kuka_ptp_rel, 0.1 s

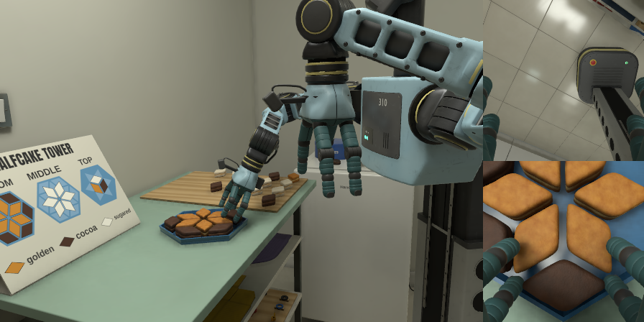R joints 84 57 -102 127 -132 71 -12, 470 -179 47, 48 0 -88, 1 -100 0, 70, tips 19 -43 131, 19 43 131, -19 44 131, -19 -44 131. L joints 118 81 -89 119 -71 113 -48, 360 337 271, 0 0 -100, 0 -100 0, 112, tips 19 66 131, 19 -66 131, -19 -66 131, -19 66 131. Torso joints 728. Base. Camera 545 885 419, -11 -97 -21, -99 12 -4

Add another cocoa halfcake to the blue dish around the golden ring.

R: PTP_REL {A1 -0.03, A2 -0.02, A3 -0.13, A4 -0.05, A5 -0.13, A6 -0.11, A7 0.07}
R: GRIP(80.9)
R: SET_thumb({thumb_x 0.0, thumb_y -2.9, thumb_z 0.0})
R: SET_index({index_x 0.0, index_y 2.8, index_z 0.0})
R: SET_middle({middle_x 0.0, middle_y 3.9, middle_z 0.5})
R: SET_ring({ring_x 0.0, ring_y -3.5, ring_z 0.5})
